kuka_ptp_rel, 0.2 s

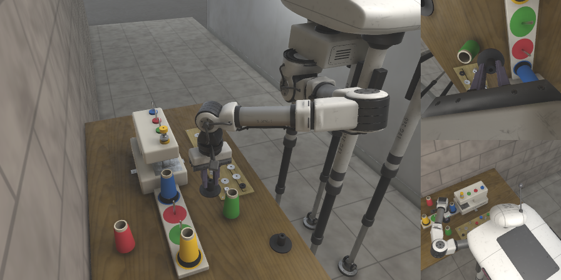R joints -85 106 92 121 76 80 -124, 618 168 146, 0 0 -100, 100 -1 0, 22. Torso joints 580. Base. Camera 846 795 775, -28 -76 -58, -94 34 0

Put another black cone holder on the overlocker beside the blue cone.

PTP_REL {A1 7.40, A2 -1.49, A3 2.03, A4 -7.10, A5 1.08, A6 0.44, A7 -0.20}
GRIP(0.0)
